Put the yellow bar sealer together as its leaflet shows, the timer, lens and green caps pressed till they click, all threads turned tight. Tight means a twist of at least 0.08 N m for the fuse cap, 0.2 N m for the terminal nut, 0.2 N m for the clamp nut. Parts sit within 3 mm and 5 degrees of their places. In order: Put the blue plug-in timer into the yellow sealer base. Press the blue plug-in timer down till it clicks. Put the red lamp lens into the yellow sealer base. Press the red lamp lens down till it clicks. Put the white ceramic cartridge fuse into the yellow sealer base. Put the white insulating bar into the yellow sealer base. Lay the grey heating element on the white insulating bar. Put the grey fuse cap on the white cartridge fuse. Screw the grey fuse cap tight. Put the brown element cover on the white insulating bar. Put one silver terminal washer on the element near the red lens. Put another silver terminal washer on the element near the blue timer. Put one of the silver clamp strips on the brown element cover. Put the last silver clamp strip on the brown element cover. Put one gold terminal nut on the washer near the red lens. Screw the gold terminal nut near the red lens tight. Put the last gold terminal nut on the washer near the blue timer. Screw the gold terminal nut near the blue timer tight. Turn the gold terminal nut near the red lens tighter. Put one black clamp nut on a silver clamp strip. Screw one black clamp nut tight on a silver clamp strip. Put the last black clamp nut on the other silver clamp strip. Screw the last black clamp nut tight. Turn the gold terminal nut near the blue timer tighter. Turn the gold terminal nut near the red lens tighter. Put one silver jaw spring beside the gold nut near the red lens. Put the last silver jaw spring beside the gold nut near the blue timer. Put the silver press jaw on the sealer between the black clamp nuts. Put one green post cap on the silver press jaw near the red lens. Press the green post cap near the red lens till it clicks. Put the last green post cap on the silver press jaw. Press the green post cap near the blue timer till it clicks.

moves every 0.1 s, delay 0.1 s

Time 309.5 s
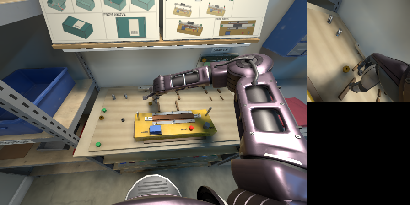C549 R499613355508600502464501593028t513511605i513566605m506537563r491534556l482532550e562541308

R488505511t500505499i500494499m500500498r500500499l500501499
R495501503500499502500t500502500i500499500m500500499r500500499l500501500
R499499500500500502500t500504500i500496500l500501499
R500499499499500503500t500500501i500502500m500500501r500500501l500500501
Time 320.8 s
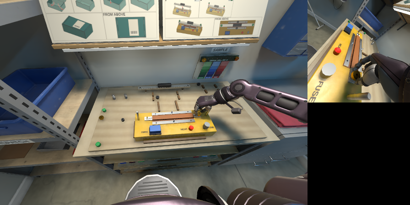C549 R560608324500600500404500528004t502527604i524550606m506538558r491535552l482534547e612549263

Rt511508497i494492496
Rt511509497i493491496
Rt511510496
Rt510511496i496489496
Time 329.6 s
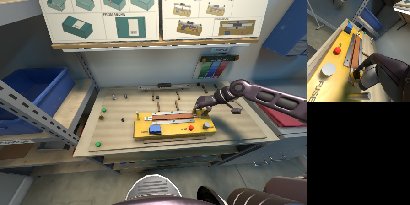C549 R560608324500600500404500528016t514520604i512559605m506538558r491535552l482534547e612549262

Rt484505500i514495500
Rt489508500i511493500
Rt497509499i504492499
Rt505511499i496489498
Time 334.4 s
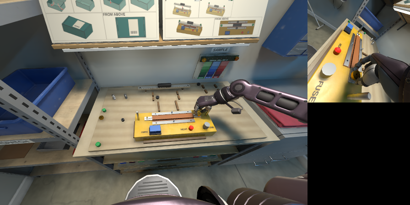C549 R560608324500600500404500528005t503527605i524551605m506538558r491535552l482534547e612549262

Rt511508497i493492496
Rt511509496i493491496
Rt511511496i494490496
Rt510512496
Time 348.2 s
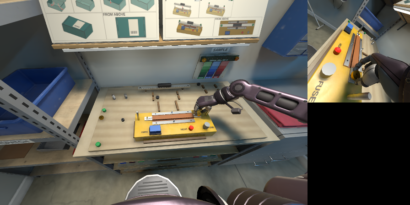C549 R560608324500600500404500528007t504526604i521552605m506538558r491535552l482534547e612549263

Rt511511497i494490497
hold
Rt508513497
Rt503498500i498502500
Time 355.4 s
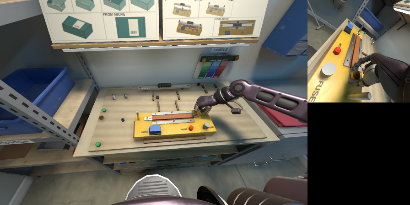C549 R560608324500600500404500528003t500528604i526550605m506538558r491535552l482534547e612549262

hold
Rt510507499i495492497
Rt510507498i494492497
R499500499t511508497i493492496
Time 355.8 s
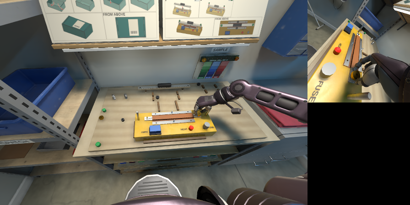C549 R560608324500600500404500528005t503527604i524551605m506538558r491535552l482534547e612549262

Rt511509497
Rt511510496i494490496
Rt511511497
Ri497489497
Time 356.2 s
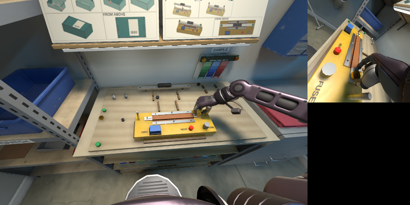C549 R560608324500600500404500528010t509523604i516554605m506538558r491535552l482534547e612549262

Rt505500500i498501500
Rt502497500i498503500
Rt502496500i499505500
Rt498496500i501503500
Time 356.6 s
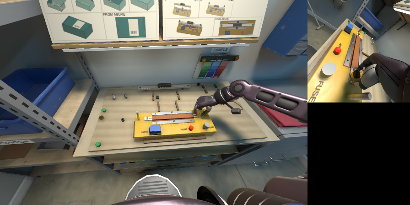C549 R560608324500600500404500528014t514521604i513557605m506538558r491535552l482534547e612549262

Rt492499500i508501500
Rt486503500i513497500
Rt485507500i514494500
Rt491508499i508492499
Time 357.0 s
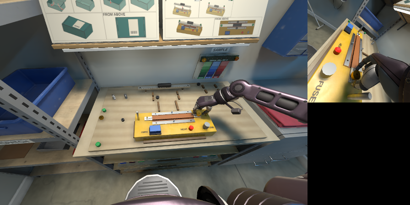C549 R560608324500600500404500528015t505520605i522558606m506538558r491535552l482534547e612549262

Rt500510499i500490498
Rt508512498i494488497
Rt510511498i493488497
Rt510507500i494492498
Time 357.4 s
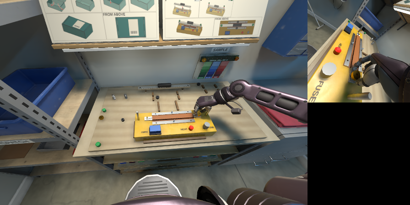C549 R560608324500600500404500528003t501529604i526550605m506538558r491535552l482534547e612549262

Rt510507499
Rt510507499i494492497
Rt511508497i494492496
Rt511508497i493492496
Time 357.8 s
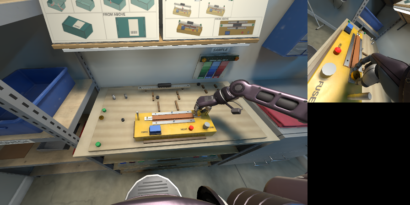C549 R560608324500600500404500528005t503527604i523551606m506538558r491535552l482534547e612549263

Rt512509497i494491496
Rt511511497i494490497
Rt510512497
Rt508513496
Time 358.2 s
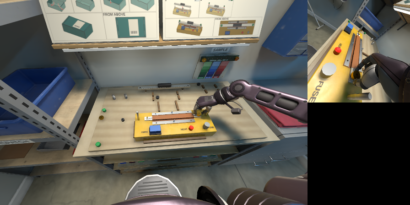C549 R560608324500600500404500528011t510523604i515554606m506538558r491535552l482534547e612549262

Rt503498500i498502500
Rt502495500i499504500
Rt500495499i500504499
Rt494497499i505502499
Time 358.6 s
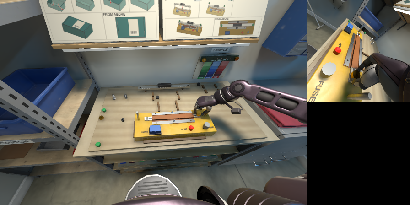C549 R560608324500600500404500528015t514520605i512557606m506538558r491535552l482534547e612549262

Rt488502500i511499500
Rt485506500i514495500
Rt489508500i511493500
Rt497509500i504492499
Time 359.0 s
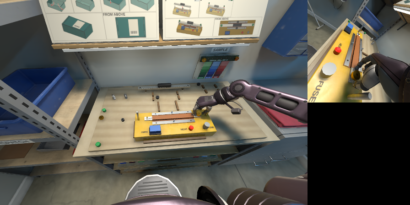C549 R560608324500600500404500528013t502522604i525556605m506538558r491535552l482534547e612549262

Rt505511499i496489498
Rt509512499i493488497
Rt510508499i494491497
hold
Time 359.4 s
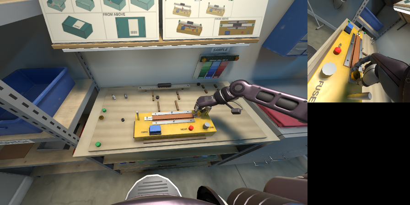C549 R560608324500600500404500528004t501528604i525550605m506538558r491535552l482534547e612549262

Rt510507499i494492497
Rt511507498i494492497
Rt511508497i493492496
Rt512509496i494491496
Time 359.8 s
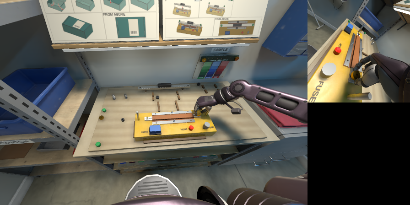C549 R560608324500600500404500528008t505525604i521552606m506538558r491535552l482534547e612549263

Rt511511496i494490496
Rt510512497
hold
Rt504500500i498501500
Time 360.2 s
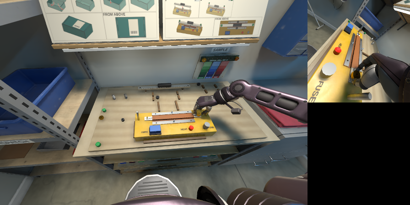C549 R560608324500600500404500528011t512523604i514554605m506538558r491535552l482534547e612549262

Rt503497499i498504500
Rt501496499i498505500
Rt497497500i502503500
Rt490499500i509500500
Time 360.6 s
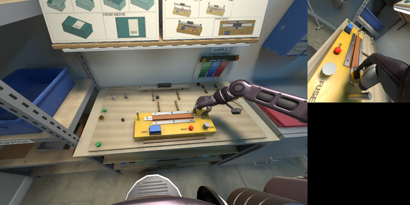C549 R560608324500600500404500528016t514520604i513559605m506538558r491535552l482534547e612549262

Rt486504500i514496500
Rt486507500i513493500
Rt493508500i506492499
Rt502510499i499490498
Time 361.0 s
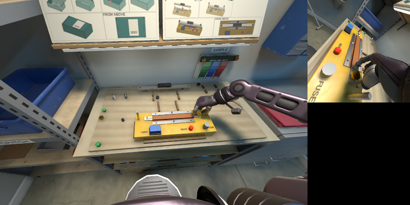C549 R560608324500600500404500528009t499524604i527553605m506538558r491535552l482534547e612549262

Rt508512499i493488497
Rt511508500
hold
Rt510507499i495492497
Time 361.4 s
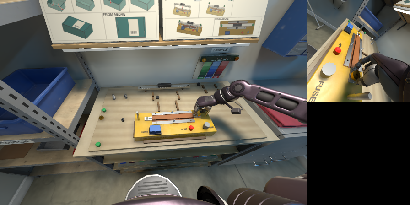C549 R560608324500600500404500528004t502528605i524550605m506538558r491535552l482534547e612549263

Rt510508498i494492497
Rt511508497i494492496
Rt512509497i494491496
Ri494490496
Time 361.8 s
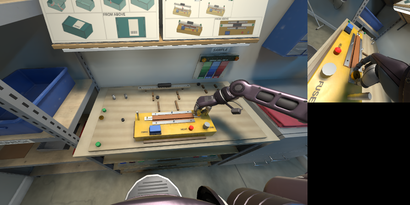C549 R560608324500600500404500528008t506525604i520553605m506538558r491535552l482534547e612549262

Rt511511496i495490496
hold
Rt505500499i497500500
Rt503498500i498502500
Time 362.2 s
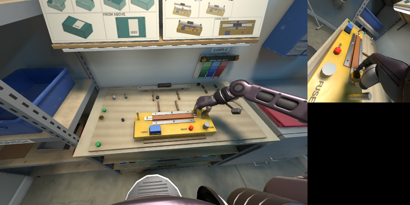C549 R560608324500600500404500528011t513523604i514555605m506538558r491535552l482534547e612549262

Rt502496500i498505500
Rt499496500i500504500
Rt493498500i506502500
Rt487502500i512497500
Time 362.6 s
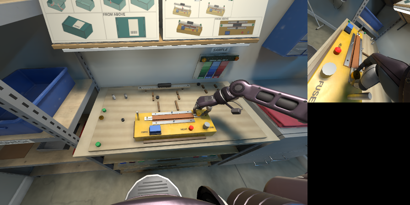C549 R560608324500600500404500528017t513519604i514560606m506538558r491535552l482534547e612549262

Rt485506500i514494500
Rt490508500i510492500
Rt498510500i502491499
Rt506512499i495489497
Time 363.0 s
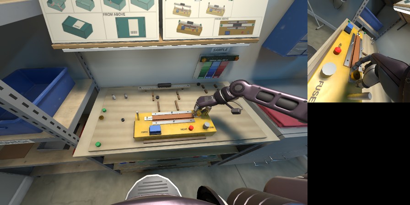C549 R560608324500600500404500528006t499526604i527552606m506538558r491535552l482534547e612549262

Rt510512498i493488496
Rt510507499i494491497
Rt510506499i495492497
Rt510507499i494492497
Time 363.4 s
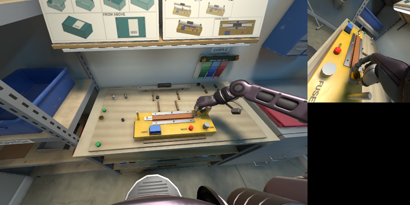C549 R560608324500600500404500528004t502528604i524550605m506538558r491535552l482534547e612549262

Rt511507498i494492497
Rt511508497i493492496
Rt512509496i494491496
Rt511511496i494490496
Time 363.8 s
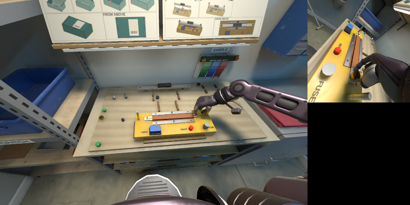C549 R560608324500600500404500528009t507524604i518554605m506538558r491535552l482534547e612549262

hold
Rt508513497
Rt503499500i498501500
Rt502496500i499504500
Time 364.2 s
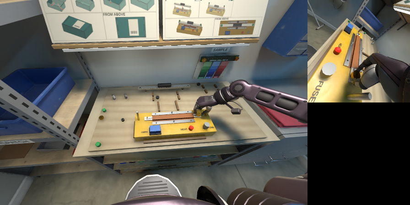C549 R560608324500600500404500528011t514523604i513555605m506538558r491535552l482534547e612549262

Ri499505500
Rt496497500i504503500
Rt489500500i510500500
Rt485505500i514495500
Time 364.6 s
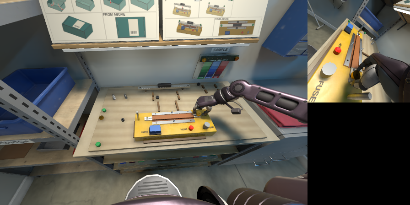C549 R560608324500600500404500528017t510519604i516559605m506538558r491535552l482534547e612549262

Rt486507500i512493500
Rt495509499i505492499
Rt504511499i498490498
Rt509512498i493488497
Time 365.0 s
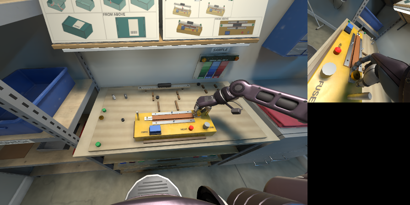C549 R560608324500600500404500528004t500528604i527551605m506538558r491535552l482534547e612549262

Rt511507500
Rt510507499
Rt510507499i495492497
Rt510508498i494492497
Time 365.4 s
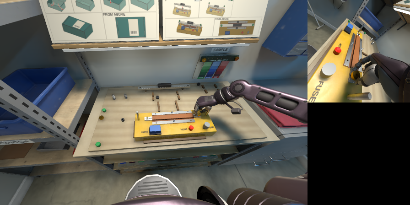C549 R560608324500600500404500528004t502527604i524550605m506538558r491535552l482534547e612549262

Rt511508497i493492496
Rt511509497i493491496
Rt512510497i494490496
Rt511511496i496489496
